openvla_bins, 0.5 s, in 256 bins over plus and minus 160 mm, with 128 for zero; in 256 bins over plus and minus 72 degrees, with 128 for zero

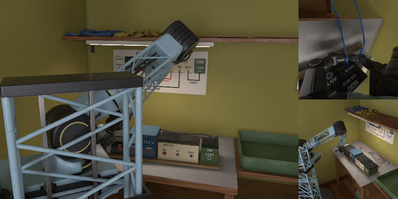R -288 258 1399, -54 65 53, -76 -65 3, 4, tips 0 -17 158, 30 125 156, 0 10 160, -30 121 161. Base. Camera 636, 1 -97 -24

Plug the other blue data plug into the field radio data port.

129 128 131 128 128 128 0 128 135 125 128 125 131 128 119 123 128 126 130 128 128 128
